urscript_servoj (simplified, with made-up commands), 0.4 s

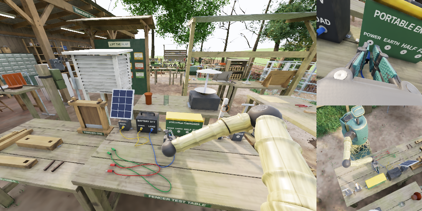R joints 104 43 52 125 15 87 120, 770 -216 71, 88 -29 -37, -31 -95 0, 13. Torso joints 596. Head -10 26. Camera 141 -16 655, 89 -15 -44, -17 -99 0
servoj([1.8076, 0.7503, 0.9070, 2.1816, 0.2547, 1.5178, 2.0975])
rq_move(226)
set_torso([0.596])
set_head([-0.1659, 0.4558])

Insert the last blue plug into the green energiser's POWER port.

servoj([1.8034, 0.7381, 0.9172, 2.1281, 0.2731, 1.5085, 2.0970])
rq_move(241)
set_head([-0.1634, 0.4558])
